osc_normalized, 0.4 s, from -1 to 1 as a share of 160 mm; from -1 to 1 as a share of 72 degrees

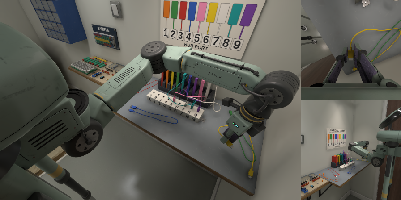R 551 -367 90, 7 13 -99, 90 -44 0, 16. Base. Camera 168 -330 534, 58 47 -66, 60 -80 -4

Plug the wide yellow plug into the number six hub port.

[0.061, 0.395, 0.166, 0.056, -0.005, 0.483, 0.79, 0.000, 0.000, 0.000]
